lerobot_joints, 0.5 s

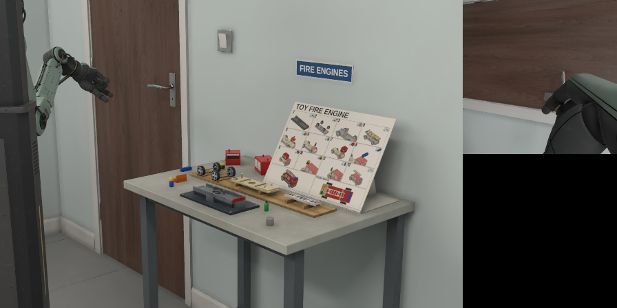R joints 6 16 112 -33 -77 -33, 646 -208 234, 1 -76 -65, 100 1 1, 70, tips 20 -5 149, 19 116 150, 8 53 89, -13 48 80. Torso joints 683. Base. Camera -1987 -662 648, 97 -1 -24, -1 -100 0
{"j1.pos": 6.1, "j2.pos": 16.2, "j3.pos": 111.7, "j4.pos": -33.2, "j5.pos": -77.4, "j6.pos": -32.6, "grip.pos": 61, "thumb_x.pos": 19.8, "thumb_y.pos": -4.9, "thumb_z.pos": 148.7, "index_x.pos": 19.3, "index_y.pos": 116.4, "index_z.pos": 150.2, "middle_x.pos": 7.8, "middle_y.pos": 52.6, "middle_z.pos": 89.4, "ring_x.pos": -13.1, "ring_y.pos": 48.3, "ring_z.pos": 79.8, "t1.pos": 682.9, "forward.pos": 0.0, "left.pos": 0.0, "turn_left.pos": 0.0}

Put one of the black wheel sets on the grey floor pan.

{"j1.pos": 6.1, "j2.pos": 16.1, "j3.pos": 111.7, "j4.pos": -33.2, "j5.pos": -77.4, "j6.pos": -32.6, "grip.pos": 61, "thumb_x.pos": 19.8, "thumb_y.pos": -4.9, "thumb_z.pos": 148.6, "index_x.pos": 19.8, "index_y.pos": 116.4, "index_z.pos": 149.5, "middle_x.pos": 7.8, "middle_y.pos": 52.6, "middle_z.pos": 88.8, "ring_x.pos": -13.1, "ring_y.pos": 48.2, "ring_z.pos": 79.2, "t1.pos": 682.9, "forward.pos": 0.0, "left.pos": 0.0, "turn_left.pos": -15.4}
